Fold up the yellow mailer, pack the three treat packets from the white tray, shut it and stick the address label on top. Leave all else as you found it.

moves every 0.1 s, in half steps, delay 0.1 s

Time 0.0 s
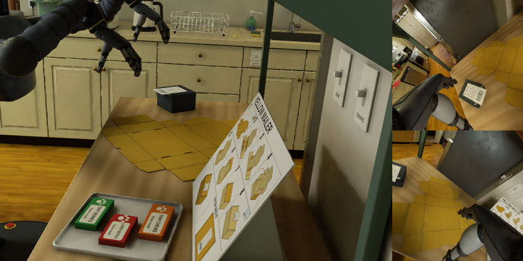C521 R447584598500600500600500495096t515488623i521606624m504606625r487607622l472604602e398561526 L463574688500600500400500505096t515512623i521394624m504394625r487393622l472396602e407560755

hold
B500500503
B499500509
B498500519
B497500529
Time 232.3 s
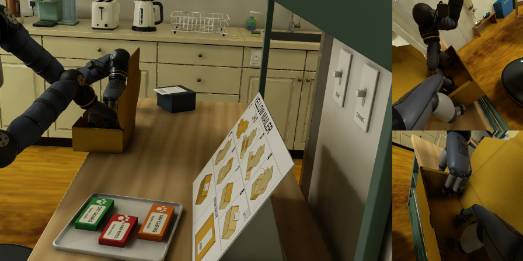C521 R435637592498600499578502562030t515524624i524569625m506570625r490540566l479539559e389613506 L435634626500600493504507600020t515470623i521435625m504435625r488435621l472438609e380621691

L506504506489498502500t502475491i499516495r500502500l501502500
L506504506488498501500
L505502504488500501500t502474490i499518494m500509497r500503499l500503499
Rm500502502 L507502503488500501500t503473489m500509497r500504499l500503499
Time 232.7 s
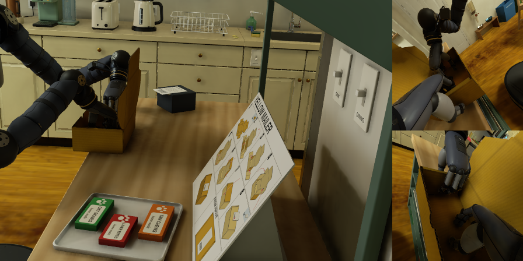C521 R435637592498600499578502563031t515524624i524569625m506570625r490540566l479539559e389613506 L435634626500599486504514599015t515468623i521438625m504437625r488436621l472438609e378622692

L507502503488500501500t503473489i500517494l500503499
L506500501487500502500t503473488m500506498
Ri502516503m500503503 L506500498t503473488i499513495m500505499r500501500
Rt499500500i502517503 L505500497t503472487i499515494m500506498r500502500l501501500
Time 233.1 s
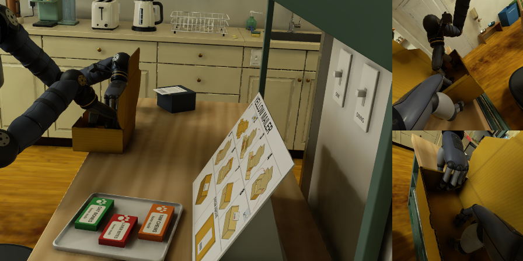C521 R435637592498600498578502563030t515524624i524569624m506570625r490540566l479539559e389613506 L435634628499598478504522597005t516463622i521444624m504443623r488440620l472440609e376623693

L504500495507500500500t503471486i499516493m500507497
L506500494517500501500t503470485i499517493m500508497l501502500
Rm501503502 L504502492523500499500r500502500
L503504493526500499500m501508497
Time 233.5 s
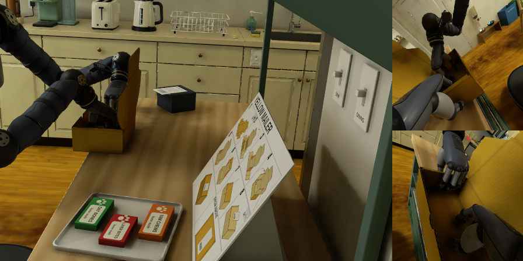C521 R435637592498600499578502563030t514524624i524568625m506569625r490540566l479539559e389613506 L435634628499599485504515599004t516462622i522444624m504443624r488441620l473440609e379622693

Rt501500500 L504508495526500499500t503469484r500502500
Ri502518502 L506510494526500499500
L505516497520500501500
Rm500502502 L504522499510500501500r501502499l500501500
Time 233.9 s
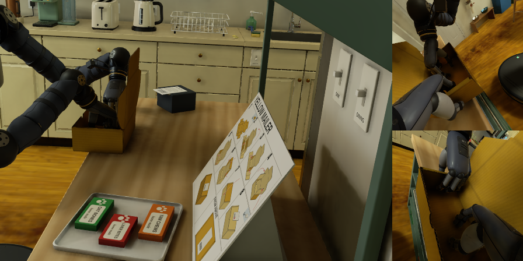C521 R435637592499600499578502562031t515524624i524569626m507570626r490540566l479539559e389613506 L435634627501600504504496600004t516463623i522445624m504444623r487443620l473441609e384619691

L504524499506500501500
Ri502517501m500501501
hold
hold
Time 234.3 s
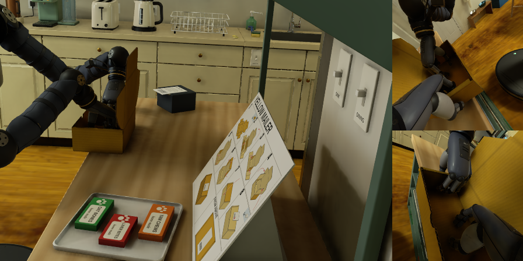C521 R435637592499600499578502562031t515524624i524570626m506570626r490540566l479539559e389613506 L435635627502600507503493600003t516463623i522445624m504444623r488443620l473442609e384618691

Rm500500501 L504518502t502478491i498511496m500504499r500501500
L505512504499500503500t500495498i500503499m500501499r500501500
L505508504t500501500i500499500m500499500r500499500l500499500
Ri502517501 L505504504499500503500t500502500i501498500m500498500r500497500l500497500
L505498504t500503500i500497500m500497500r500496500l500496500
